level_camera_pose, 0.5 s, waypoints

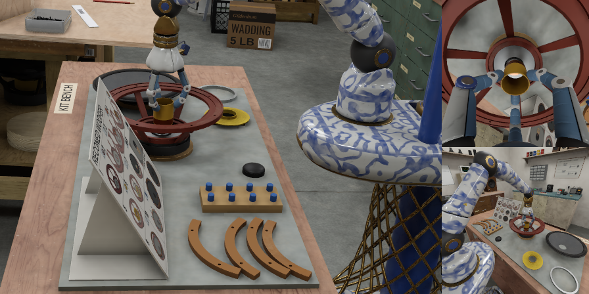R -95 660 1614, 1 100 0, 51 0 -86, 45, tips 0 -31 146, 26 15 146, -27 15 146. Base. Camera 796, 3 43 90, 100 -7 0
R476665654501600500551500414045t500500500i500500500m500500500 B500500500

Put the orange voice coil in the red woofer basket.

R475667653500600500551500414030t500508497i491494497m509495496
